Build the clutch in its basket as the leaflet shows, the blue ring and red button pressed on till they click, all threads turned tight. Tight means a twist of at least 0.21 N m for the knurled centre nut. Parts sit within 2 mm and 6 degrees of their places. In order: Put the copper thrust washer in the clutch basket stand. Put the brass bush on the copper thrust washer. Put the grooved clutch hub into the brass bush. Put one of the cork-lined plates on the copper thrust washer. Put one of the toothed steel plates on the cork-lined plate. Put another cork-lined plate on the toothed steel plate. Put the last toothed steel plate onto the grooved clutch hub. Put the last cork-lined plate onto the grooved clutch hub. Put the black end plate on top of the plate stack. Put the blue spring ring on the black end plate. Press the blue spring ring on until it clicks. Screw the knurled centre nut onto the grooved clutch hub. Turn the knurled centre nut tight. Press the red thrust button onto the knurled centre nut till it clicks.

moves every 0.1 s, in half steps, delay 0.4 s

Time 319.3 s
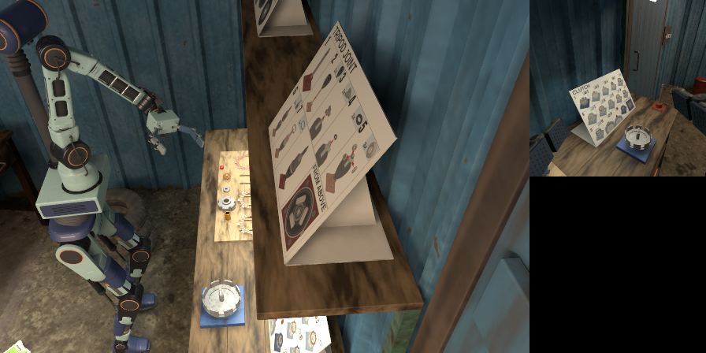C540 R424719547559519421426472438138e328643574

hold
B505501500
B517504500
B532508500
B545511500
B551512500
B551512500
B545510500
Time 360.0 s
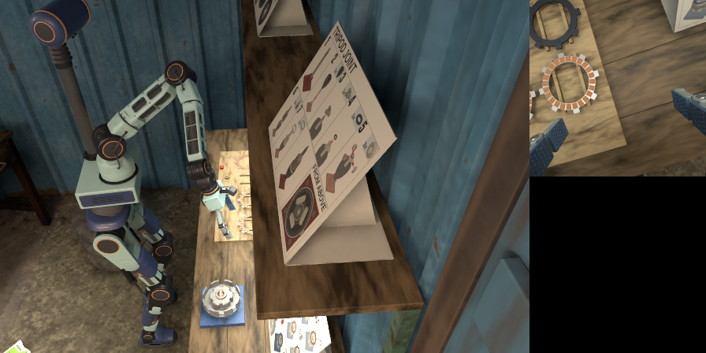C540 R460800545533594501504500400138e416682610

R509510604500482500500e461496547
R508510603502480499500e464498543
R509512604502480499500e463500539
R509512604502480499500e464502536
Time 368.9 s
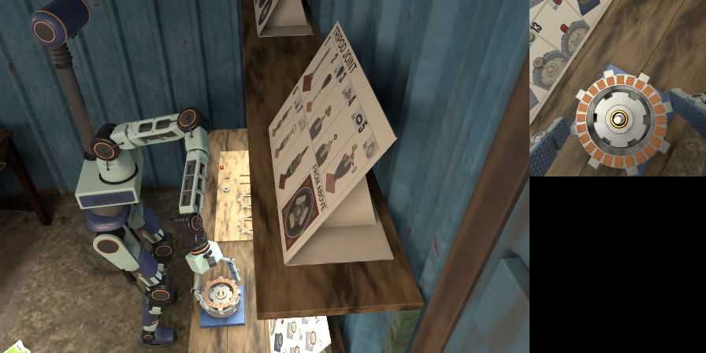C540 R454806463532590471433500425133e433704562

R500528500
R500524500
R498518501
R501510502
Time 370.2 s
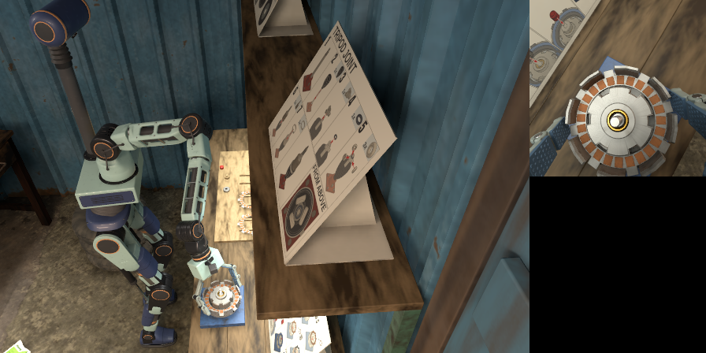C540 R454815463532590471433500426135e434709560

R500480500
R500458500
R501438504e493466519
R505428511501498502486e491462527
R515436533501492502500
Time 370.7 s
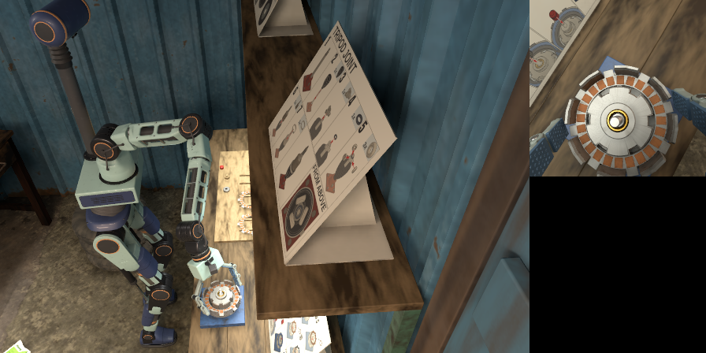C540 R454814463532590471433500426138e434707561

R527450559501486502500
R535478582501482502500
R540500593501480502500
R543512598501478502500e497492564
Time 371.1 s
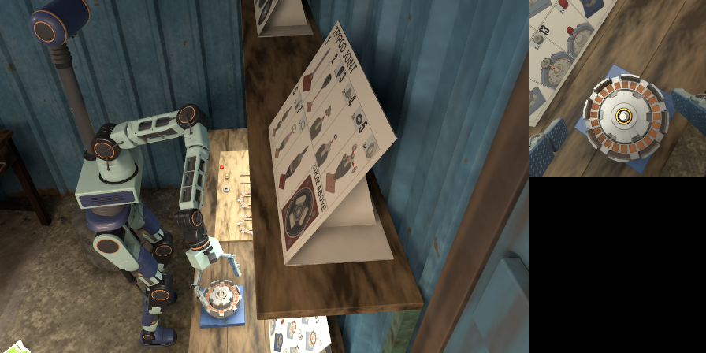C540 R456800467533590472435500424129e432699566

R543512598501478502500e496494563
R543512598501478502500e493494559
R543510598503478501500e490492557
R541512600503478501500
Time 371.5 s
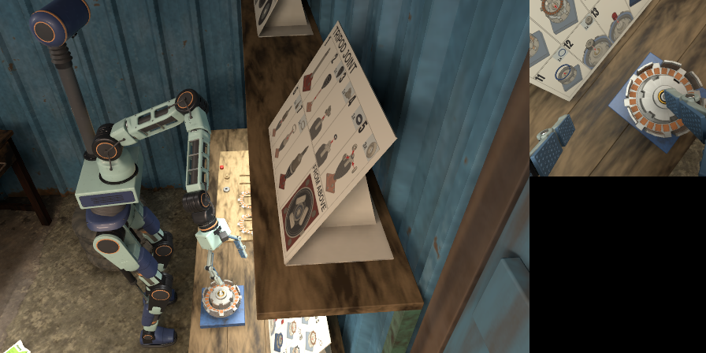C540 R465798486535591478447500415124e430694580

R543512601501478502500
R542510597501480502500
R543510598502478499500e487500549
R543512601502478499500
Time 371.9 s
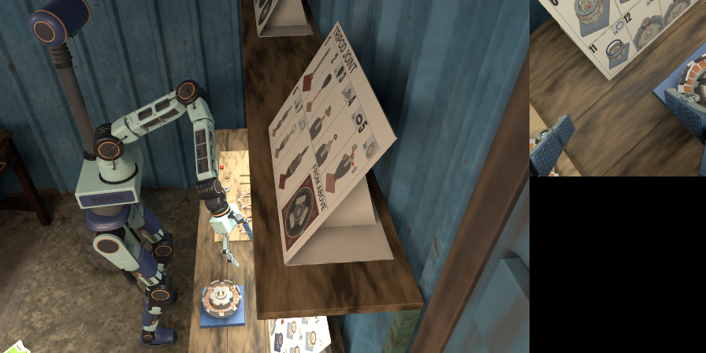C540 R474800508538591485462500408124e428692593

R540512598500478500500
R544510600500478500500
R543510598502478499500
R543510601501478497500e486510540
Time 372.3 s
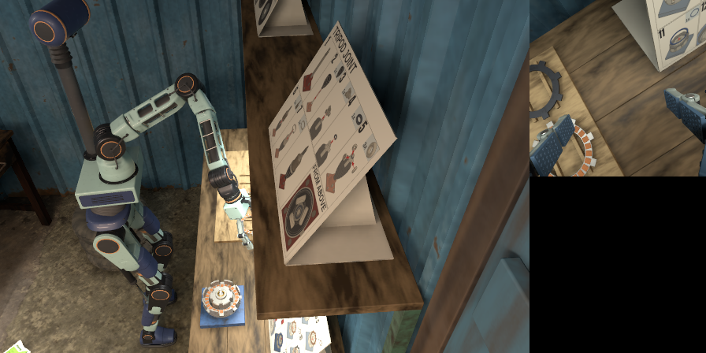C540 R485803532540591492479500402124e425692604

R543512601501478497500e488514539
R543512601502478499500e489514534
R542510597502478499500e491514527
R542510597501478497500e491514527
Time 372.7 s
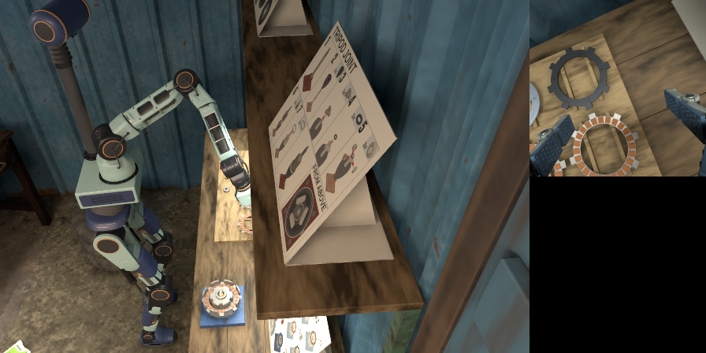C540 R495805554541591498496500400124e422693613

R541510600501478497500e493516526
R541512600501478497500e494518523
R540514598502478496500e497522521
R534526581502482496500
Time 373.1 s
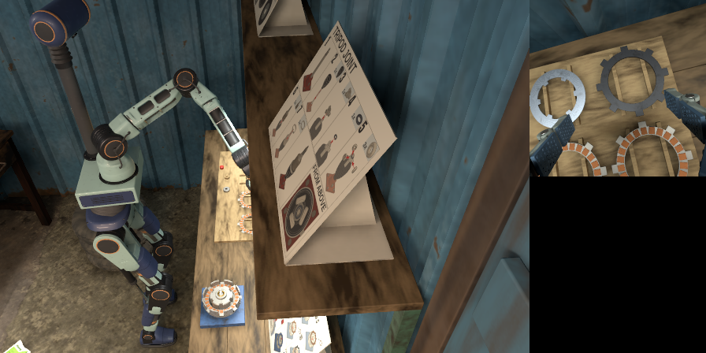C540 R503807573542591505510500401124e420696620

R526540562501486497500
R516544535
R506536513
R501522502
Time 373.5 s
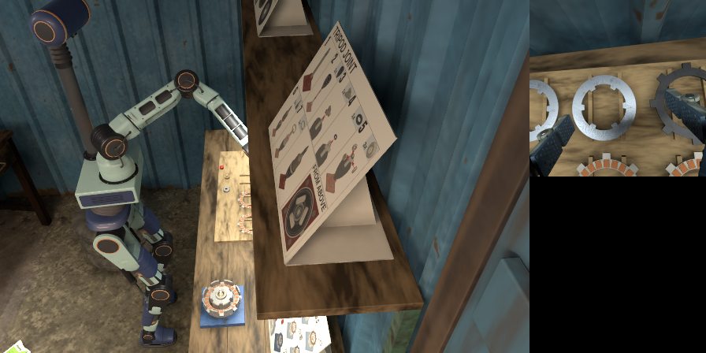C540 R512811593542590512526501403124e419702625

hold
hold
hold
hold
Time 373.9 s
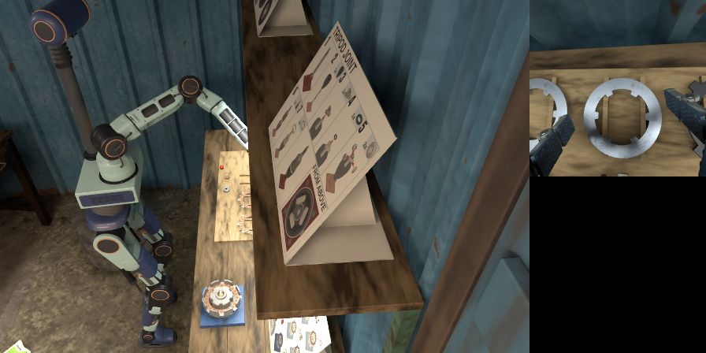C540 R514819598542590513529500404124e421707626

R499508498500498500500
R499518498
R499522498501498497500
R497518499
R497510499500500500500
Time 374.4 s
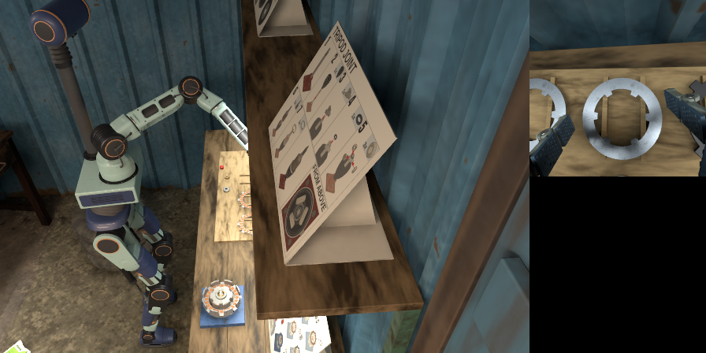C540 R514819597542590513529500404124e421707625

hold
hold
R500498500500500500476
hold
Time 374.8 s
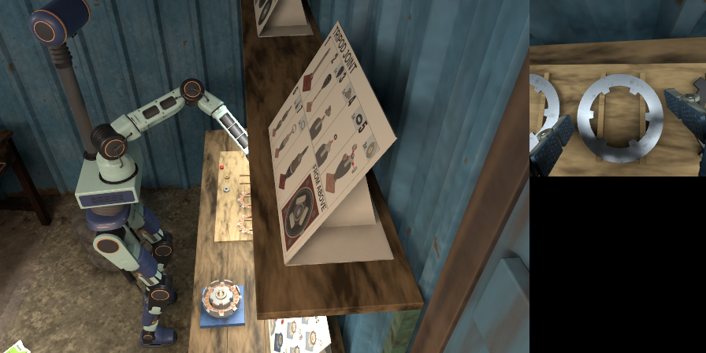C540 R514823597543589514530500405124e422709625

hold
hold
hold
hold
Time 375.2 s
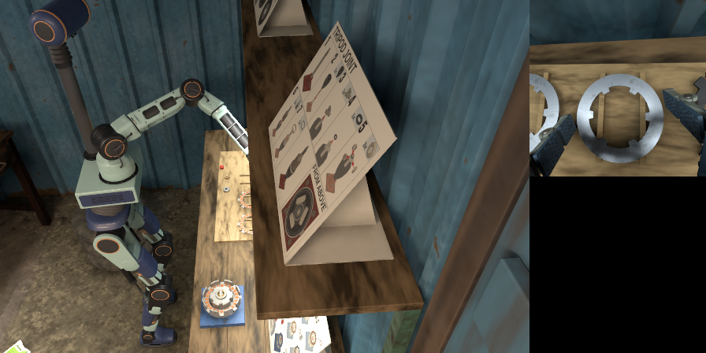C540 R514823597543589514530500405110e422709625

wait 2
R500482500
R499460498
R494442487500502500500
R487442470500506500500
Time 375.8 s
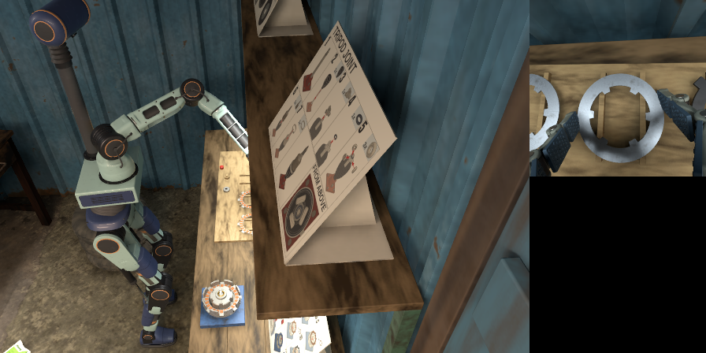C540 R514823597543589514530500405109e422709625

R476454442499514503500e488466493
R465470418499518503500e497474485
R460482407499520503500e501478483
R459486400499522503500
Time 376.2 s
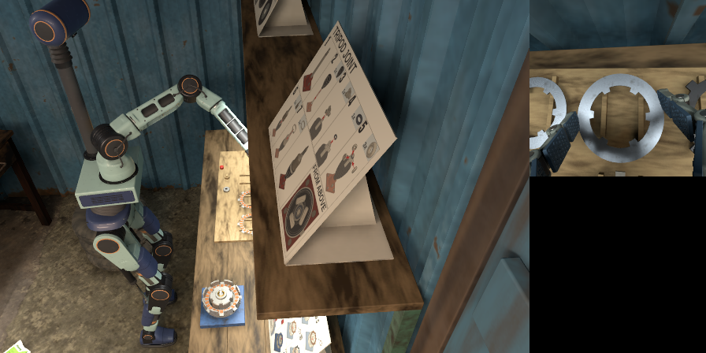C540 R512813594544589513528500404109e419702625

R457488399499522503500
R457486399499522503500
R457486402499522503500
R457486402499522503500e510492472
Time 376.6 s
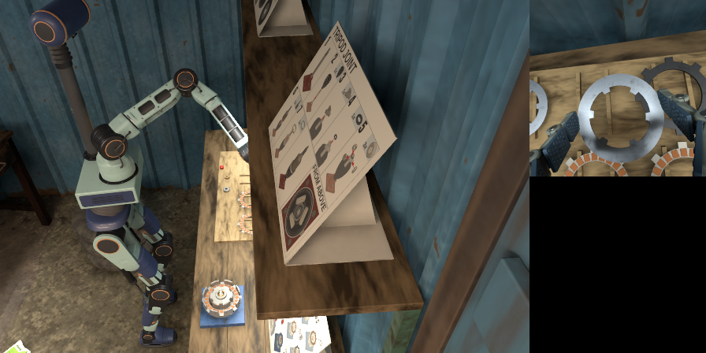C540 R504808575543590506513500401109e419696621

R459486400498522501500
R457488402498522501500
R456486400500522500500
R458486403501522502500
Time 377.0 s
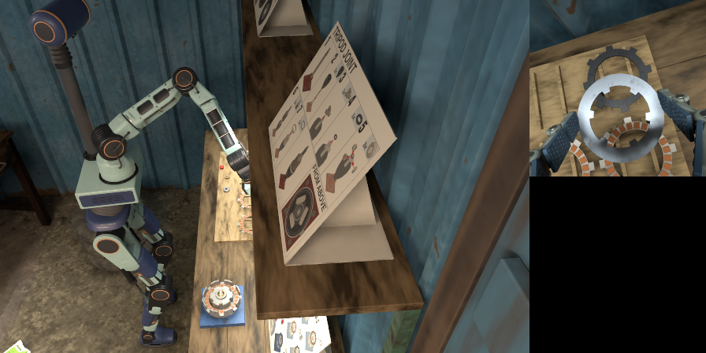C540 R494804553542591499496501400109e421692614

R457486399499522503500e516500459
R459486400498522501500e516504459
R458486403499522498500e514502455
R457486402499522498500e513502451
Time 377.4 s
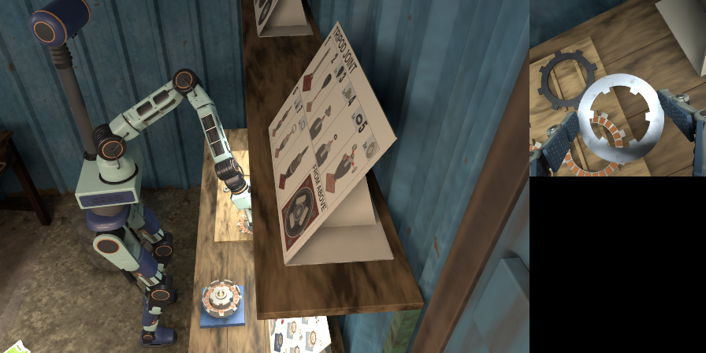C540 R484802531541591492480501402109e424690604

R457486402499522498500e514504448
R456486400498522501500
R458488403497522499500
R456486400497522499500
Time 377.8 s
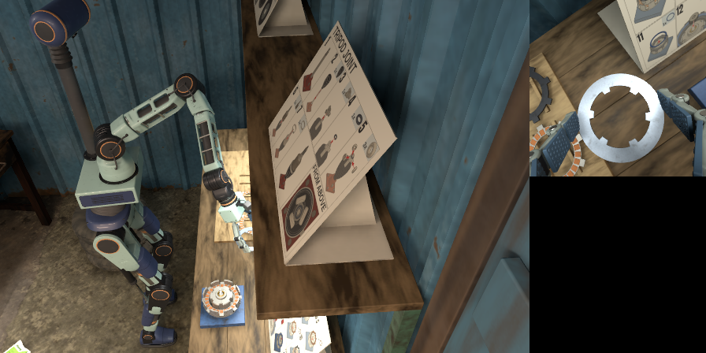C540 R476799513540591486466501406109e427691594

R457486402499522498500
R459486400498522497500e507514441
R460494407498522497500e506520443
R462504413497520499500e506522443
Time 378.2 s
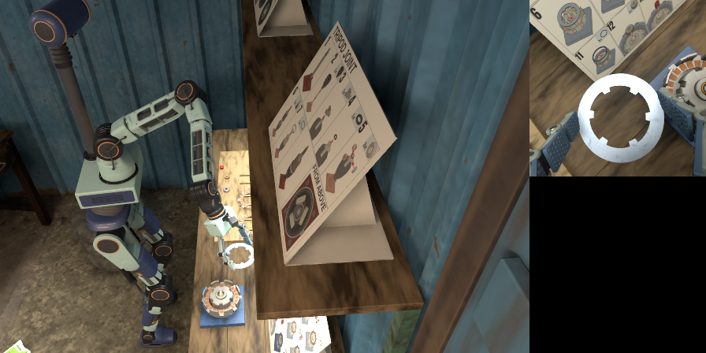C540 R465796488537590478449500414109e429692582

R473526441497514499500e508526457
R486548471e509532470
R496550491e511532483
R498538497
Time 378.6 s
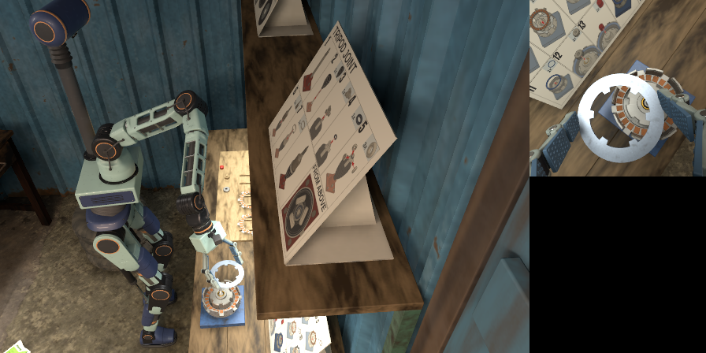C540 R456795470535590472437500422109e430695568

R498520501500502500500
hold
R501500502
hold
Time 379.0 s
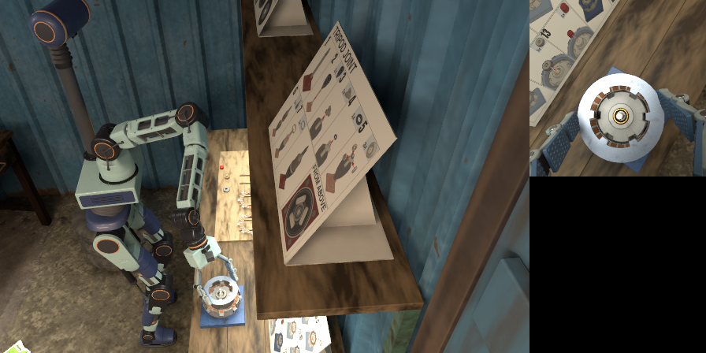C540 R454803463534589470434500425109e432702563

hold
hold
R498502501500498500500
R499506503
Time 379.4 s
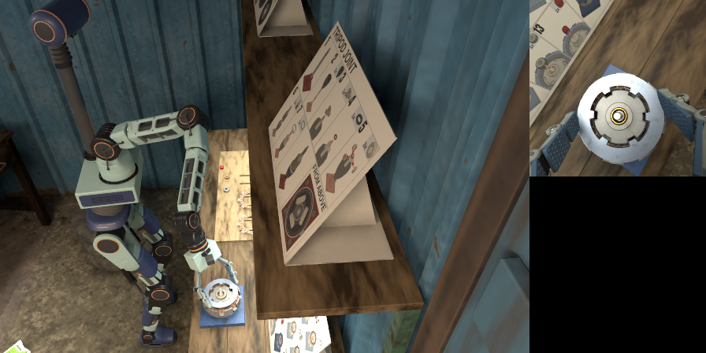C540 R454805464533589470433500426109e433702563

R499512503
R500514500
R500514500
R500510500
R500506500
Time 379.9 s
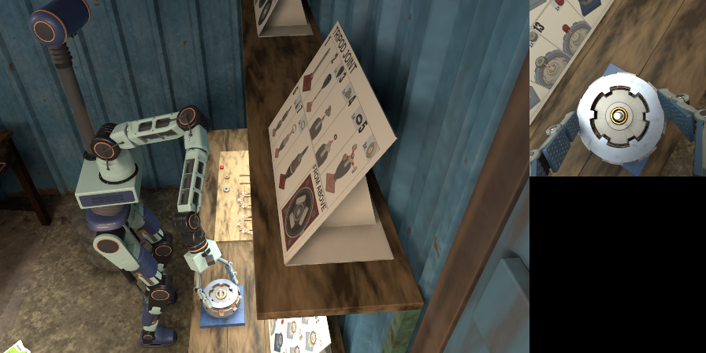C540 R454806464533589470434500425109e433703563

hold
hold
R499504498502500499513
hold
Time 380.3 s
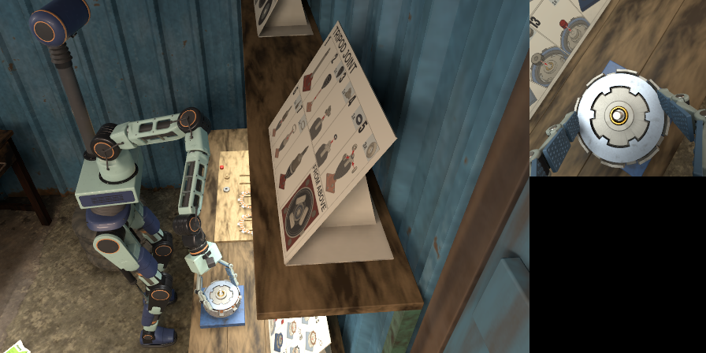C540 R454809464534589470434500425109e433704562

hold
hold
hold
hold
R500482500
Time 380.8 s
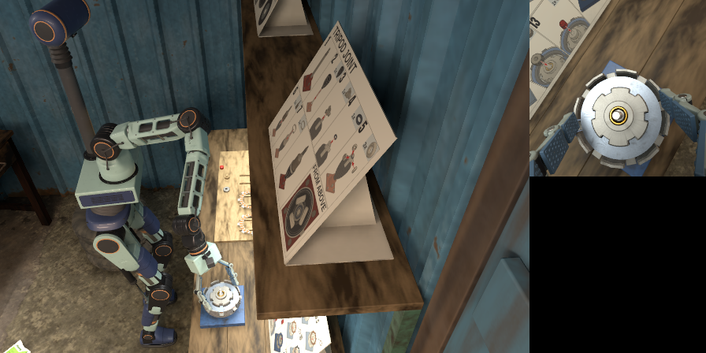C540 R453809464534589470434501425123e433704562

R499460503500500500516
R503442512
R509438528
R516456554501500502500e493470559
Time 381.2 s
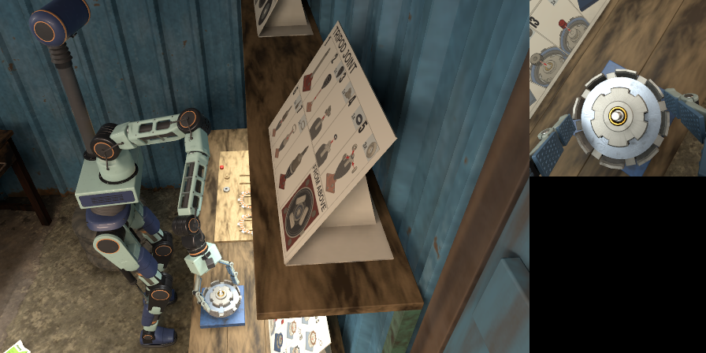C540 R453808464534589471434501425123e433703562

R521484579
R525506593502500503500
R526514598
R526520598502502503500e492498582
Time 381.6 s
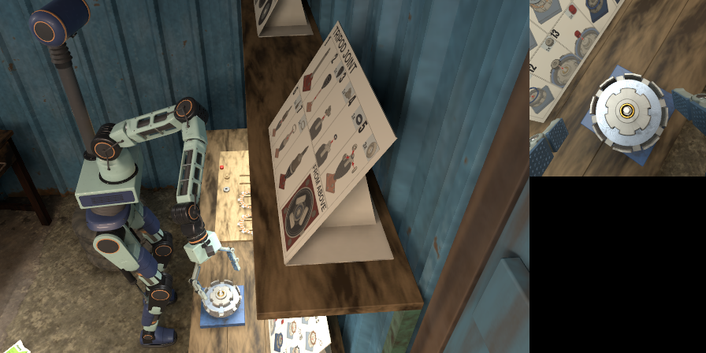C540 R455796470534589471434501425138e431695570

R527520599e489502581
R527520599e486500576
R524520599501500502500e482498574
R524520599e478500572
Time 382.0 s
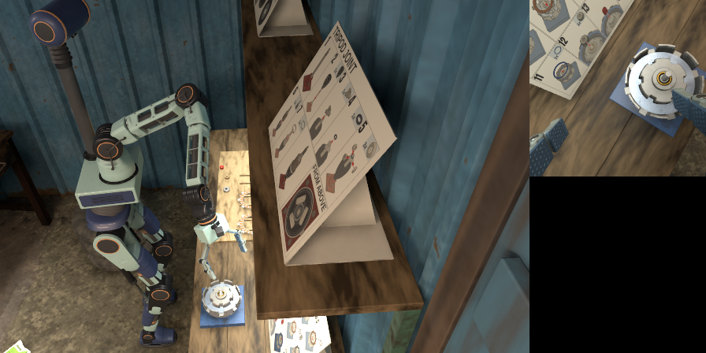C540 R461799491532590471433500426138e429693588

R526520598503500501500e476502569
R527518599503500501500e473504565
R526518598e472506564
R526518598501500502500e471508562
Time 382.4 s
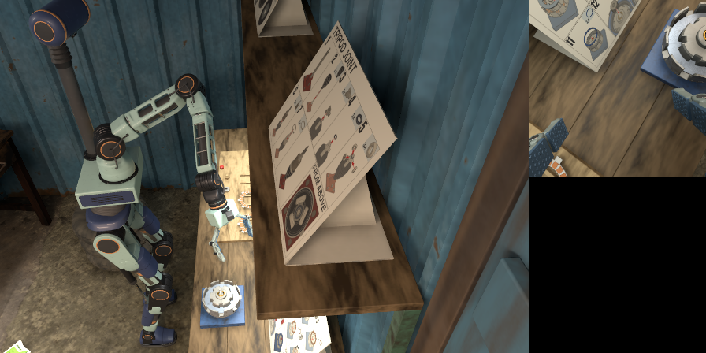C540 R468804515531591472433500426138e425693605

R526520598
R527520599500502500500
R525522593
R520534578
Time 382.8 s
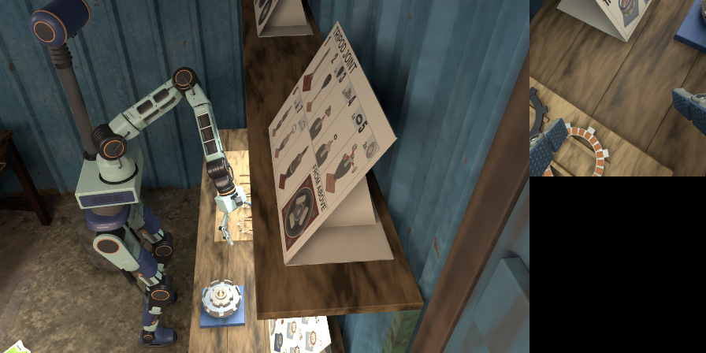C540 R474807537530591472432500426138e419694619

R514546558e494536530
R508544531e504532514
R502536511e510524501
R500520500e508512497
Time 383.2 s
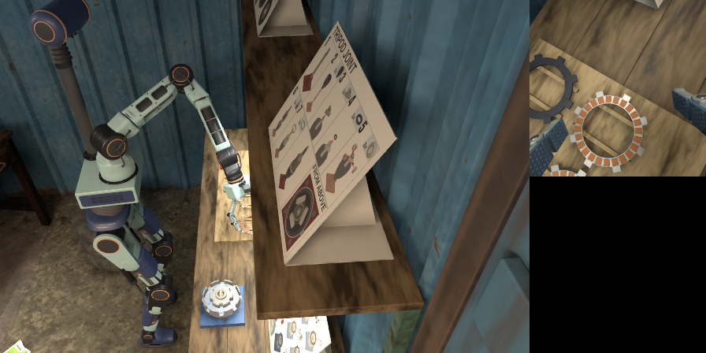C540 R479814555530591472431500427138e413698631

hold
R500500500
hold
hold
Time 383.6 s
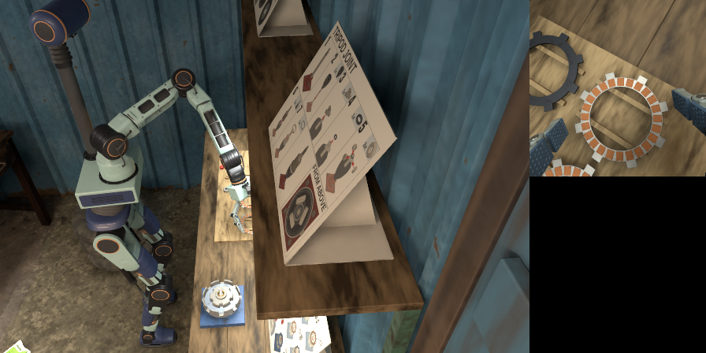C540 R479820558530591472431500427138e414704633

R503508501
R503518501503500501500
R501522502
R500520500
R500512500
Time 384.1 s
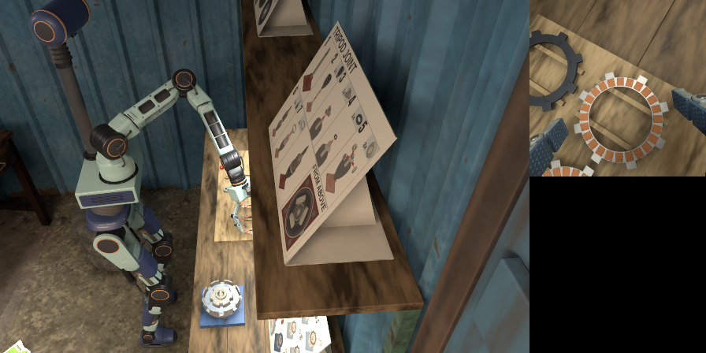C540 R480821558530591472432500427138e415704632

hold
hold
R500498500500500500482
hold
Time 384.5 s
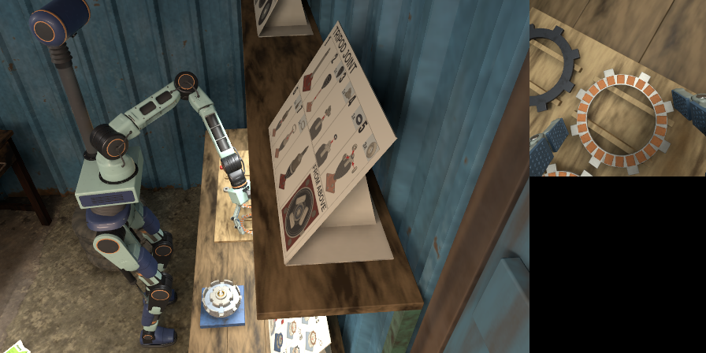C540 R480825558530592473431501427138e416706631

hold
hold
hold
hold
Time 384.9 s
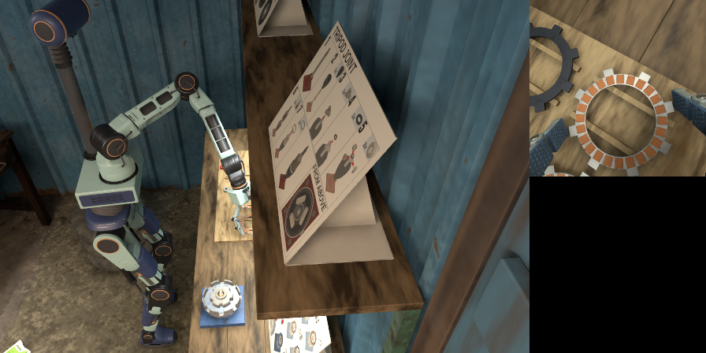C540 R480825558530592473431501427134e416706631

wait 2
R500482500
R501460497
R496444486
R491440468e491464489
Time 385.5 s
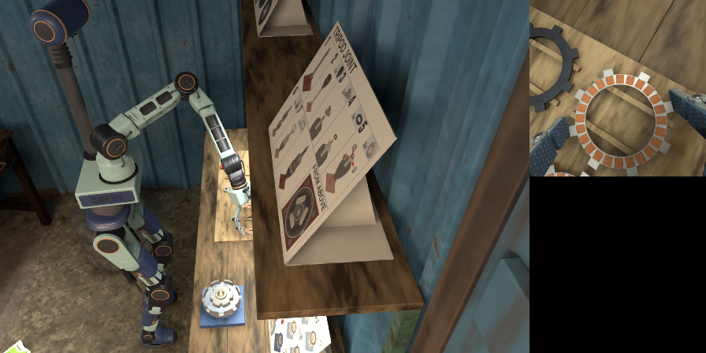C540 R480825558530592473431501427133e416706632

R485452438
R479468413501500502500
R476476401
R474480398e533488438
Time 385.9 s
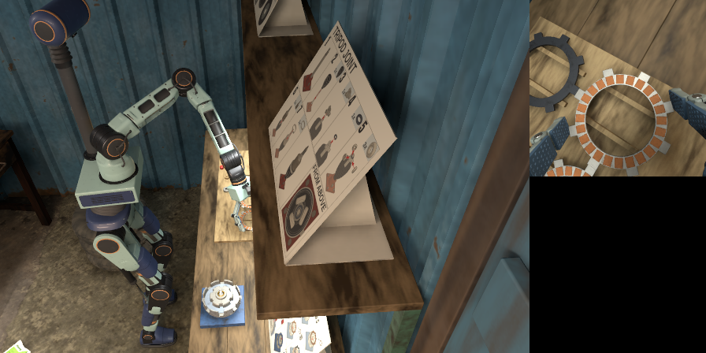C540 R479816556530592473432501427133e414699630

R474480395e532494436
R475480397e530496433
R474480395498500501500e528496426
R473480393e527498425
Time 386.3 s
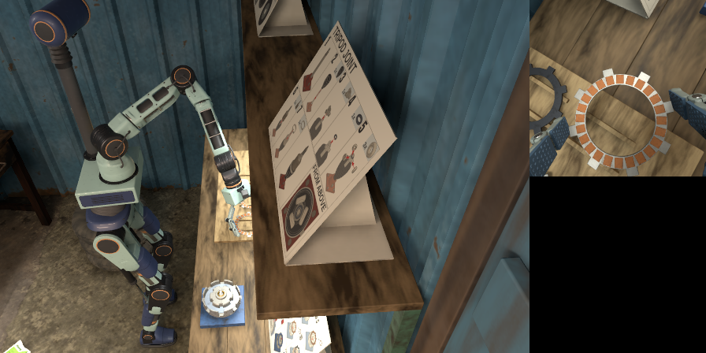C540 R474808537529592474432501427133e420694618

R472480396500500500500e524500424
R474480398e520502422
R475480397e517504420
R475480397497498499500e514506419
